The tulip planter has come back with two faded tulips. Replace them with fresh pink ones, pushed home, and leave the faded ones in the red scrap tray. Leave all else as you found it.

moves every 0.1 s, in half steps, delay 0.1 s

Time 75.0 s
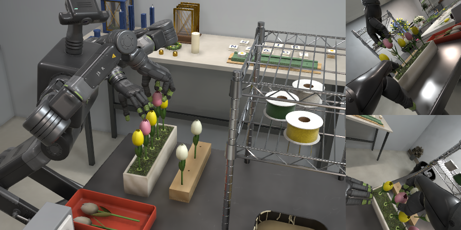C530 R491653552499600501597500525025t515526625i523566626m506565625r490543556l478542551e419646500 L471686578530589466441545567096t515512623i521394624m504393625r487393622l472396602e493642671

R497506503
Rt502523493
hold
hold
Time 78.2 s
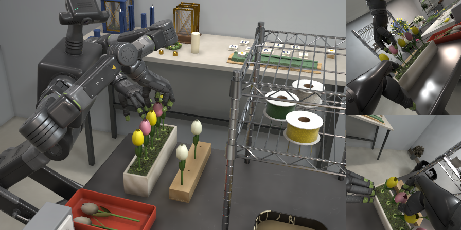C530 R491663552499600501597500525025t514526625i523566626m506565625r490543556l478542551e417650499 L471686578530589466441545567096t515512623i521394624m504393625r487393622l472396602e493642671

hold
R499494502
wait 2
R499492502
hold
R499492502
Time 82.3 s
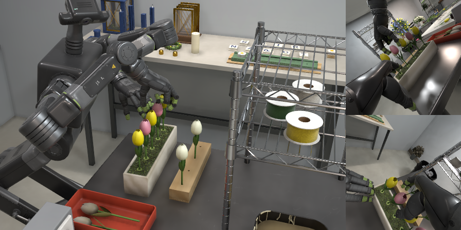C530 R491661552499600501597500525068t515506624i524589625m507589625r490541566l479539560e417649499 L471685580530589466441545567096t515512623i521394624m504393625r487393622l472396602e493642672

R498458501t500485499i500512500m500515500 L502482537
R496452499e509488504 L503480541
R489454497i500505499e507490504 L503478541
R481458491e501494502 L505478540
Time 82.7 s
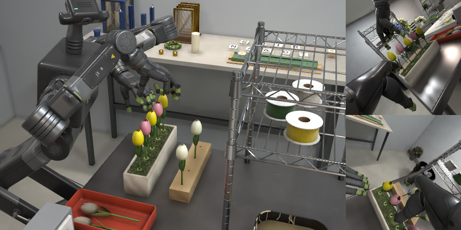C530 R490652552500600501597500525096t515489623i524604625m507606625r490541566l479539560e419646500 L472681587530589466441545567096t515512623i521394624m504393625r487393622l472396602e494640680

R473462484498500499500 L506480540
R468466482 L510480539e496490549
R466468480 L517480539e496492555
R465470478500502500500 L520480538e497498557
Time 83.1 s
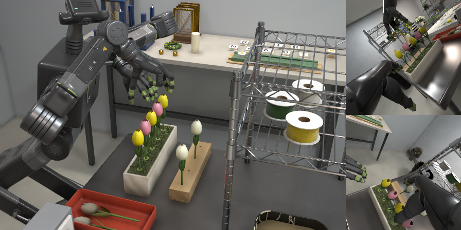C530 R486646548500600500597500525096t515488623i524604625m507606625r490541566l479539560e418645500 L474678594530589466441545567096t515512623i521395624m504393625r487393622l472396602e494639690

R465474478500506500500 L522480536e496502553
R463478479500506500500 L521484532e494502549
R463480477500506500500 L517486526
R463484479498508501500 L514488521
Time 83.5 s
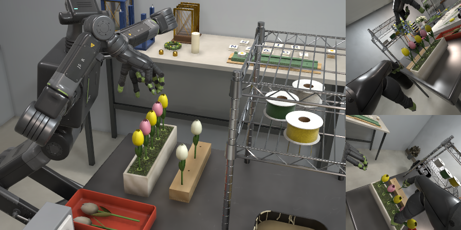C530 R477640543500600500598499521096t515488623i524604625m507606625r490541566l479539560e414646499 L479674602530589466441545567096t515512623i521394624m504393625r487393622l472396602e492639702

R466488482498508501500 L508490514
R474492488
R484494494501504502500
R493498498
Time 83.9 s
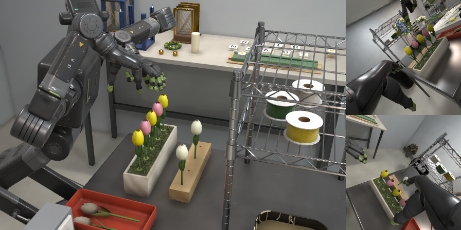C530 R471638539500600500599500517096t515488623i524604625m507606625r490541566l479539560e411648498 L480673604530589466441545567096t515512623i521394624m504393625r487393622l472396602e492639706

R498498501500500500500
L501498502
hold
hold
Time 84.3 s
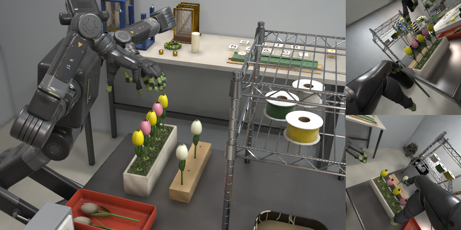C530 R471638538500600500599500516096t515488623i524604625m507606625r490541566l479539560e411648498 L481673604530589466441545567096t515512623i521394624m504393625r487393622l472396602e492639706

hold
hold
hold
hold
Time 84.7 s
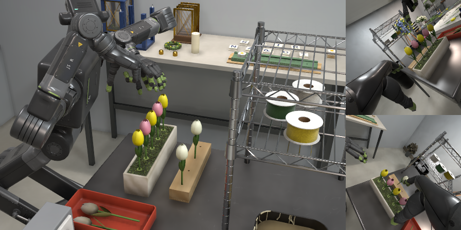C530 R471638538500600500599500516096t515488623i524604625m507606625r490541566l479539560e411648498 L481673604530589466441545567096t515512623i521394624m504393625r487393622l472396602e492639706

hold
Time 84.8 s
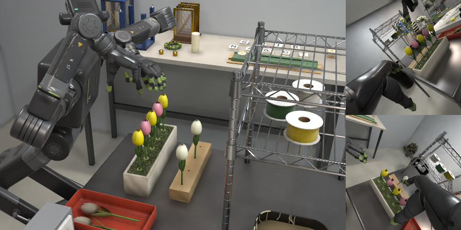C530 R471638538500600500599500516096t515488623i524604625m507606625r490541566l479539560e411648498 L481673604530589466441545567096t515512623i521394624m504393625r487393622l472396602e492639706

hold
hold
hold
hold
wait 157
done
